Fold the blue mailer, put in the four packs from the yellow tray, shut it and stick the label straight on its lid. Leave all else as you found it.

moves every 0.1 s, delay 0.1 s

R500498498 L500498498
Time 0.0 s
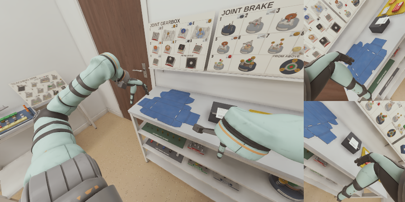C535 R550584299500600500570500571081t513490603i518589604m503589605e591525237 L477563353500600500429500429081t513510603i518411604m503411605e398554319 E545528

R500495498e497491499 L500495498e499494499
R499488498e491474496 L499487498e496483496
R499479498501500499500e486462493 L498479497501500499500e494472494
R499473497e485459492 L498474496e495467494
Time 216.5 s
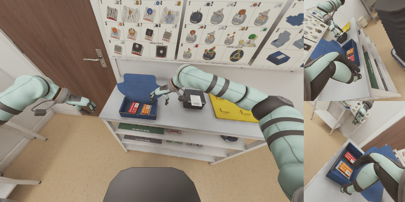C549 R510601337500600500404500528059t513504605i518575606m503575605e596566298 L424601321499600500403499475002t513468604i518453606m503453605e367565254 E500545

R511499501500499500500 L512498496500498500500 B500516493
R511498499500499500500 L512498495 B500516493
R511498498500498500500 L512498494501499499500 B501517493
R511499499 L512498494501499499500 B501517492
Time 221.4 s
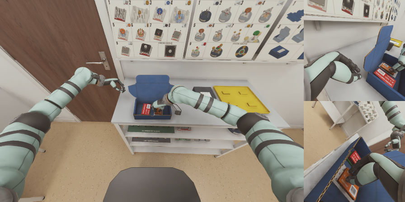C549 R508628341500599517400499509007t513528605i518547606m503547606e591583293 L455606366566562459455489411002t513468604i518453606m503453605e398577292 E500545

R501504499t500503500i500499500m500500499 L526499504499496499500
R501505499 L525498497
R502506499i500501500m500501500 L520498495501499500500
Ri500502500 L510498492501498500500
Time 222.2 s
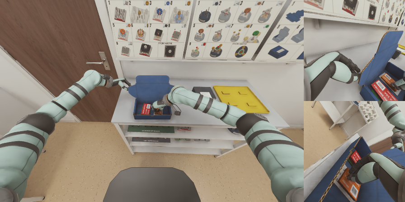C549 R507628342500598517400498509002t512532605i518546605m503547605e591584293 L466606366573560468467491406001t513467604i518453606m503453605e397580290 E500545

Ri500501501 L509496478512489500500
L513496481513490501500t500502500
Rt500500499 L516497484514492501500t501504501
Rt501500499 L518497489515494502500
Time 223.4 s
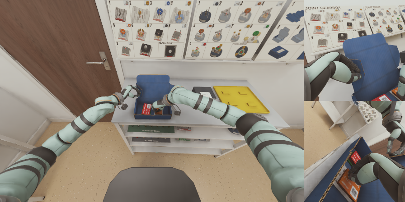C549 R507629342500599517400498509000t513535603i517543604m503545604e591584294 L480604356564568535491552415001t513468604i518455605m503454605e399603270 E500545

Rt501509497 L510502510514495507500
Rt500496502i500505502m500503502 L509503512514495506500i500498501
Ri500506502m500503502 L508503513513496506500m500498501
Ri500507502 L507503512510497505500i499500500
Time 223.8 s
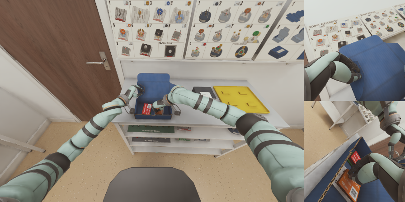C549 R507629342500598517400498509000t512535603i518542604m503544604e591584294 L484605360555564554490569428001t513468604i518453605m503455604e409611267 E500545

Rt501497501i500507502 L506502509507498504500m500496502
Rt502496501i500507503 L501501502500499501500m500495503
Ri500508503 L496500496493501497500m500494503
Rt502495502i501508503 L492499492488503495500m500494503e477487505
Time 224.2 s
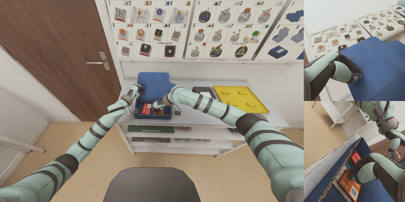C549 R507629342500598517400498509000t511535604i517544604m503547605e590584294 L485605363551561561489575435001t513468604i517453605m504456604e414614267 E500545

Rt502496501i501509503 L490498489485504494500m500495502e472483506
L489498487484504493500e473483504
Ri501510503 L489498487484504493500e474482503
Rt502496501 L490497487484504493500e475481504
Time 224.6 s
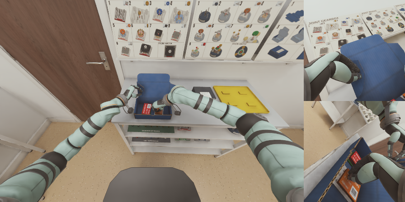C549 R507628342500598517400498509000t512533604i517543605m503547605e590584294 L481605357560566546491562422003t513468604i517453605m504451606e403608268 E500545

Ri501511503 L491497486483504493500m500501499e476480504
Ri502512503 L492498485483504494500m500503499e478479503
Ri502513503 L493497485485504494500m500503499e479478502
R501506499t502496502 L494497487487503495500
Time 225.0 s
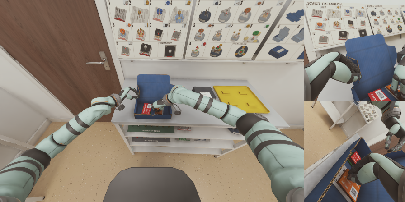C549 R507628342500598517400498509000t513532604i517544605m503547605e591584294 L478604350569568525492541409003t513468604i517453605m504451606e393600269 E500545

Ri501513503 L496498490490503496500
Ri501513503 L498499495494502498500
Rt502495501i501513503
L500499500
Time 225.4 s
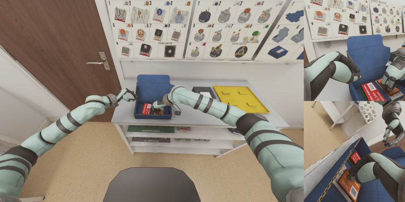C549 R507628342500598517400498509001t513533605i518546605m503547605e591584294 L476603346574567512491528404002t513468604i517453605m504453606e387594269 E500545

hold
Rt502495501
hold
hold
L500499501
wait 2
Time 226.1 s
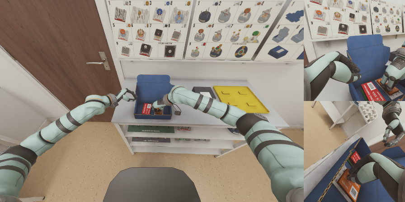C549 R507628342500598517400498509002t513532605i518547605m503547605e591584294 L476603346573567512490528404002t513468604i517453605m504453606e387593270 E500545

hold
R501497500500501500500t501496501 L503500497502502503500
R502486500 L505501494503505507500
R501472500t499500500i501505501 L507502492504508510500
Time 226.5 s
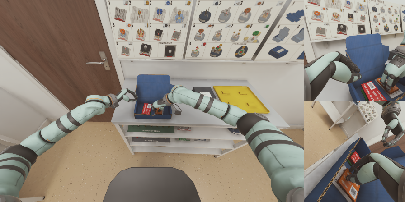C549 R508627342500599517400498510010t514529605i519555607m503547605e591583293 L476604345571569512487529405002t513468604i517453605m504453606e387593269 E500545

R502464498500501500500t499503499i499493499 L509502489506509512500
R507464498497504501500i499490498 L509502487506509513500
R513467498494507503500i499491498 L509503487506510513500
R519478499491509505500 L510503488506510512500
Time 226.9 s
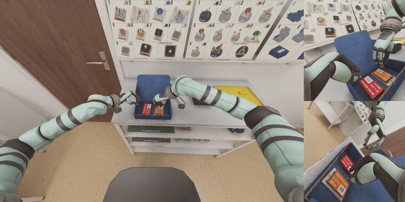C549 R510613341499599514401497514005t513531605i518550606m503547605e594575295 L480606340559580509469533411002t513468604i517453605m504453606e386589273 E500545

R523489499488510505500 L510503489506510513500
R525494498487511505500t500501500 L510503490505510513500
R525496498488511506500 L509503491505510512500
R524496498488511506500 L509502493505511512500
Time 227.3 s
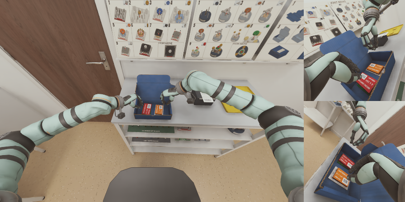C549 R520608340492600497405493531003t513532605i518547606m503547605e602571292 L483608336544590509449533420002t513468604i517453605m504453606e387585277 E500545

R524496498488511505500 L508501495505512511500
R524496498488511506500 L507501498505513510500
R524496498488510506500 L507500501504513509500
R524496498488510505500 L506499504504513509500
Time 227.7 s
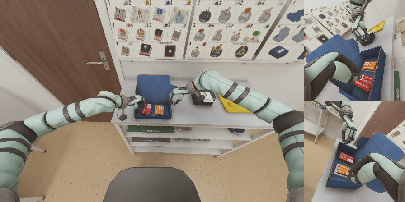C549 R530606339481596481413492548002t513532605i518547606m503547605e609570286 L486610335530595510430529434002t513468604i517453605m504453606e389579284 E500545

R524496498488511505500 L506498505504514509500
R524497497488511506500 L506498505504514508500
R523497498488511506500 L506498505504514508500
R521497502488511506500 L506498505504514508500
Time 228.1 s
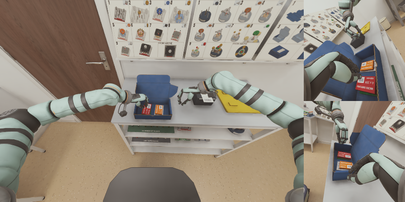C549 R541605338468589468423495563002t513532605i518547606m503547605e615568280 L489610337520597511415522453002t513468604i517453605m504453606e393572291 E500545

R518498506488511506500 L506499505503514508500
R514499513489512506500 L506500505503514509500
R509500520490512506500 L505500505504514509500
R503501527490512506500 L505503505504514508500
